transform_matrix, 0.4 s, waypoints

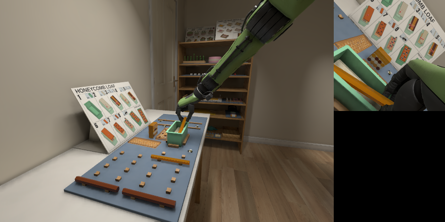R 51 -784 98, -10 -23 -97, 77 -64 7, 9, tips 15 35 125, 24 60 126, 6 60 125, -11 42 56. Base. Camera 422 -135 330, -38 -89 -25, -92 39 -1
matrix: 0.631 0.769 -0.103 0.051 0.738 -0.636 -0.228 -0.784 -0.241 0.068 -0.968 0.098; gripper: 0.009; thumb: 0.015 0.035 0.125; index: 0.024 0.060 0.126; middle: 0.006 0.060 0.125; ring: -0.011 0.042 0.056
base: 0.000 0.000 0.000

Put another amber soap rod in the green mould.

matrix: 0.628 0.771 -0.104 0.053 0.740 -0.634 -0.225 -0.779 -0.240 0.064 -0.969 0.092; gripper: 0.000; thumb: 0.016 0.049 0.120; index: 0.023 0.053 0.123; middle: 0.006 0.053 0.123
base: 0.000 0.000 0.001
